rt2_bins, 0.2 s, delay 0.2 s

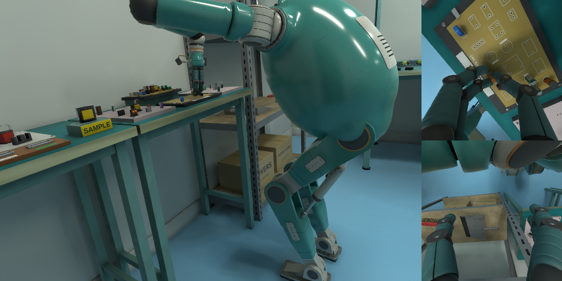R 220 -283 1035, 1 -1 -100, 0 100 -1, 126, tips 0 -75 146, 12 74 147, -12 74 147. L 389 215 837, 2 15 -99, 82 -57 -7, 3, tips 0 11 146, 12 -14 147, -12 -4 143. Base. Camera -321 1001 949, 62 -73 -29, -78 -61 -12

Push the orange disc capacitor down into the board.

0 128 128 128 128 128 128 0 128 128 128 128 128 128 128 128 128 127 128 127 128 122 124 255 128 128 128 128 128 128 128 128 128 128 128 128
